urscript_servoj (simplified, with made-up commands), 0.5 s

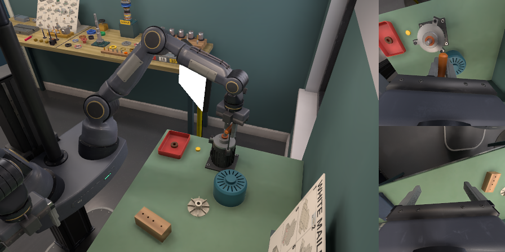R joints 2 -6 -1 117 -22 69 5, 318 -289 1081, 0 0 -100, 0 100 0, 110. L joints 22 33 13 71 -28 75 -99, 531 387 1035, 0 1 -100, 100 -8 0, 16. Torso joints 549. Camera 841 -414 1751, -41 66 -63, 85 52 0
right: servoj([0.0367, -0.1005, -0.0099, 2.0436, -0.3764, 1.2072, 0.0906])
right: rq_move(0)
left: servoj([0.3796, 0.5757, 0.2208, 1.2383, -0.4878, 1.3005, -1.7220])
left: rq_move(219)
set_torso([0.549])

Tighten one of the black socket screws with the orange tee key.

right: servoj([0.0361, -0.1019, -0.0092, 2.0420, -0.3761, 1.2104, 0.0907])
left: servoj([0.4054, 0.5725, 0.2680, 1.2244, -0.5047, 1.3288, -1.8289])
left: rq_move(255)
set_torso([0.548])
